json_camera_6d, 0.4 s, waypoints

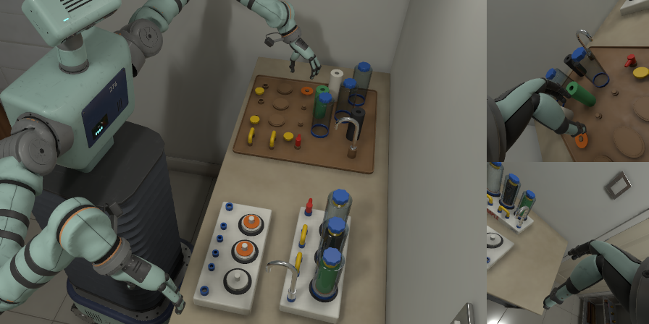R -156 236 837, 0 67 74, 93 28 -26, 81, tips 13 -10 103, 18 89 104, 3 90 105. L 191 -290 1524, 0 67 74, -90 -32 29, 55, tips 12 -6 105, 18 -73 105, 3 -73 105. Base. Camera 1906, 0 -67 -74
{"right": {"position": [-0.156, 0.236, 0.837], "rotation": [0.380, -0.687, 0.619, 0.925, 0.281, -0.255], "gripper": 0.081, "thumb": [0.013, -0.010, 0.103], "index": [0.018, 0.089, 0.104], "middle": [0.003, 0.090, 0.105]}, "left": {"position": [0.191, -0.290, 1.524], "rotation": [-0.430, 0.665, -0.610, -0.903, -0.319, 0.288], "gripper": 0.055, "thumb": [0.012, -0.006, 0.105], "index": [0.018, -0.073, 0.105], "middle": [0.003, -0.073, 0.105]}, "base": [0.000, 0.000, 0.000]}

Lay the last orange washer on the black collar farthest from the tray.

{"right": {"position": [-0.156, 0.236, 0.837], "rotation": [0.380, -0.688, 0.618, 0.925, 0.281, -0.255], "gripper": 0.081, "thumb": [0.013, -0.010, 0.103], "index": [0.018, 0.089, 0.104], "middle": [0.003, 0.090, 0.105]}, "left": {"position": [0.222, -0.293, 1.612], "rotation": [-0.384, 0.683, -0.621, -0.923, -0.285, 0.257], "gripper": 0.055, "thumb": [0.012, -0.006, 0.105], "index": [0.018, -0.073, 0.105], "middle": [0.003, -0.073, 0.105]}, "base": [0.000, 0.000, 0.000]}
